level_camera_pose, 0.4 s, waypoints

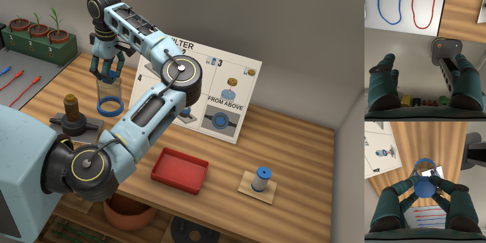R -153 645 840, 0 100 1, -43 1 -90, 20, tips 19 -19 130, 19 17 130, -19 18 130, -19 -19 130. L -614 663 753, 0 100 0, 97 0 -23, 112, tips 19 66 131, 19 -66 131, -19 -66 131, -19 66 131. Base. Camera 896, 8 69 72, 99 -11 0
R462661460500600501457501410020t500500500i500500500m500500500r500500500 L346666438500600500597500477112t500500500i500500500m500500500r500500500 B500500500

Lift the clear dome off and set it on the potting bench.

R467678460501600500429501429005t499517494i501471484m501471485r501529485
